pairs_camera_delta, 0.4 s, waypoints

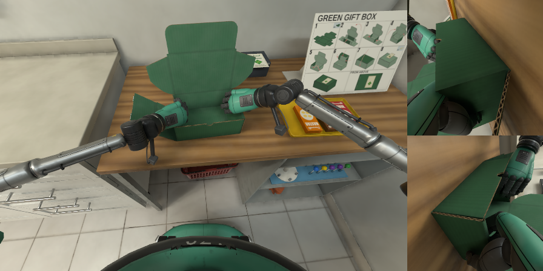R 119 -106 605, 0 -12 99, -99 16 2, 19, tips 16 35 123, 21 71 126, 4 67 124, -13 64 122, -28 67 109. L -102 -91 590, -16 -45 88, -98 15 -10, 0, tips 13 -42 123, 22 -54 125, 3 -53 125, -12 -53 122, -28 -51 110. Base. Head 0 49. Camera 480, 0 -57 -82

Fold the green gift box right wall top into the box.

R: position x=+3 y=-1 z=+2 rotation rx=-0.4 ry=-4.3 rz=+2.9 grip=-16 thumb thumb_x=+1 thumb_y=+16 thumb_z=-6 index index_x=-1 index_y=-16 index_z=-4 middle middle_x=+0 middle_y=-5 middle_z=-2 ring ring_x=+0 ring_y=-1 ring_z=+0 little little_x=+0 little_y=-2 little_z=+0 | L: position x=-2 y=+0 z=+2 rotation rx=+0.9 ry=-0.3 rz=+0.0 thumb thumb_x=+4 thumb_y=-33 thumb_z=-18 index index_x=-2 index_y=+20 index_z=-10 middle middle_x=+1 middle_y=+10 middle_z=-5 ring ring_x=+1 ring_y=+6 ring_z=-3 little little_x=+0 little_y=+0 little_z=+0 | base forward=+0 left=+0 turn_left=+0.0
